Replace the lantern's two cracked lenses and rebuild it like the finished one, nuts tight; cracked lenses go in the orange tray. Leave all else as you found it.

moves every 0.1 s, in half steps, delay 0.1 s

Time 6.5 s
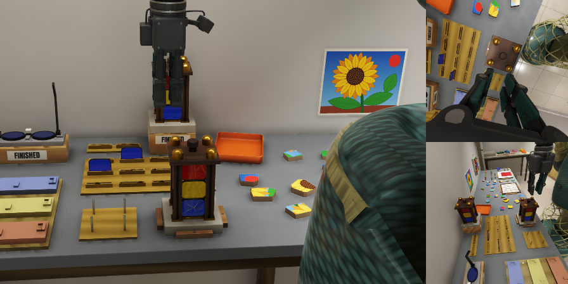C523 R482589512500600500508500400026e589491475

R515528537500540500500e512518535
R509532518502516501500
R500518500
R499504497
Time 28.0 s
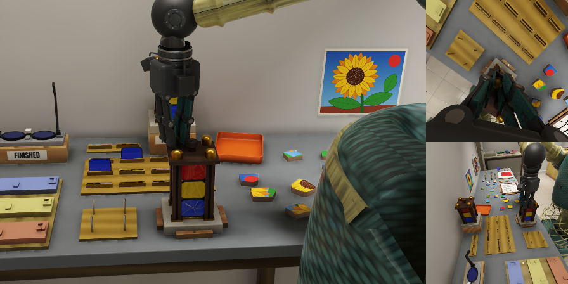C523 R485611519500600500581500558017e602527519

R497500496499402502500
R497502496497402501500
R497502496497404501500
R497502496497404501500
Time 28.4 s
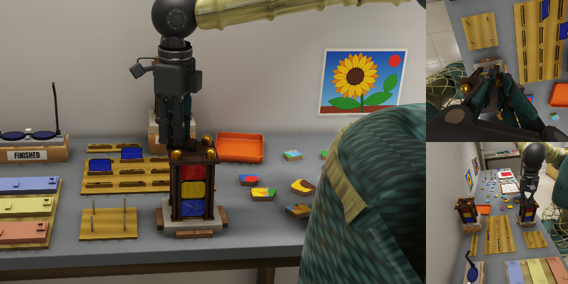C523 R485611519500600501523499597017e603537525

R497500496497404501500
R497500496499402502500
R497500496500406500500
R497498496500426500500
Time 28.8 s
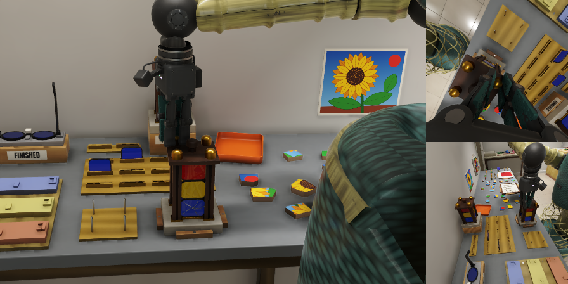C523 R485611519500600500452500588017e604546530

R497496496497452501500
R497496496497476501500
R497496496500492500500
hold
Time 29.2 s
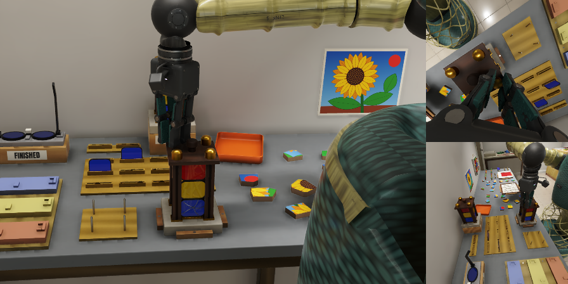C523 R485611519500600500422500563017e604550532

hold
R499498497499484502500
R499502497499464502500
R497502496500438500500
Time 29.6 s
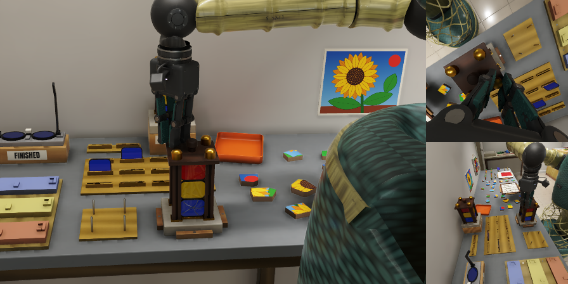C523 R485611519500600500419500558017e604551532

R497502496500416500500
R497500496500404500500
R497500496499402502500
R497500496499404502500
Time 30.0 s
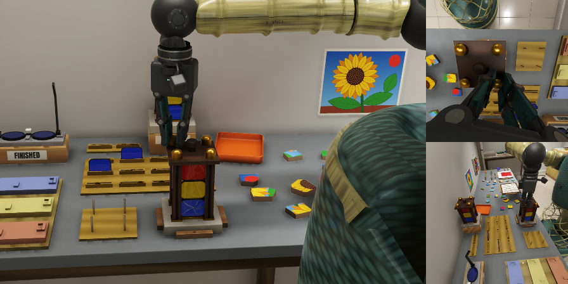C523 R485611519500600500400500505017e604557534

R497500496499402502500
R497500496499402502500
R497500496499404502500
R497500496500402500500
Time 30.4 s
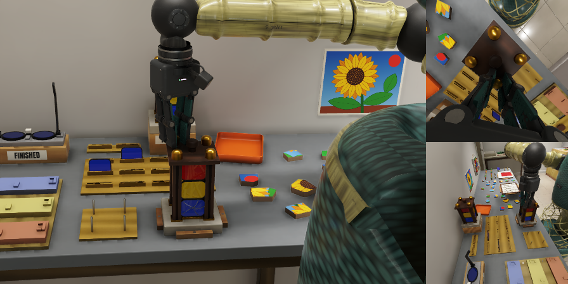C523 R485611520500600500422500437017e603563536

R497500496500406500500e494534508
R497498496499428502500
R497496496499452502500
R497496496500474500500
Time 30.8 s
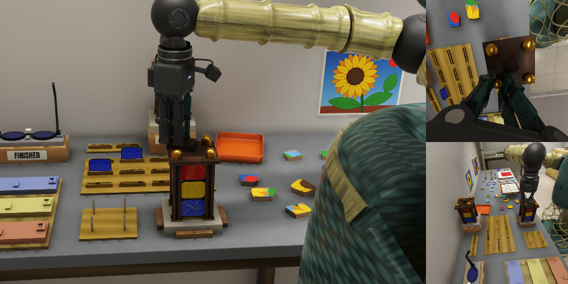C523 R485611520500600501476501403017e602569538

hold
hold
R497498496
R497500496500500500510
